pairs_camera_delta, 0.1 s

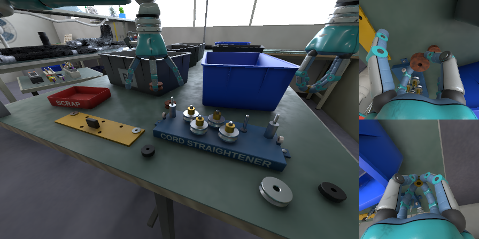R 328 -83 335, -1 84 54, 6 54 -84, 10, tips 0 -12 122, 11 0 122, 0 12 122, -13 0 122. L -72 -103 391, 1 85 53, -18 -52 84, 33, tips 0 22 123, 76 0 121, 0 -24 123, -77 0 121. Base. Head 22 32. Camera 211, 0 -84 -54

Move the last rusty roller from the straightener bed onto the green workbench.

R: position x=+0 y=+0 z=+0 grip=-10 thumb thumb_x=+0 thumb_y=+20 thumb_z=-14 index index_x=-29 index_y=+0 index_z=-22 middle middle_x=+0 middle_y=-29 middle_z=-21 ring ring_x=+27 ring_y=+0 ring_z=-19 | L: position x=-38 y=+9 z=+33 rotation rx=+0.3 ry=-5.5 rz=-3.5 grip=-15 thumb thumb_x=+0 thumb_y=-23 thumb_z=-12 index index_x=+1 index_y=+0 index_z=+0 middle middle_x=+0 middle_y=+31 middle_z=-19 ring ring_x=+0 ring_y=+0 ring_z=+0 | base forward=+0 left=+0 turn_left=+0.0
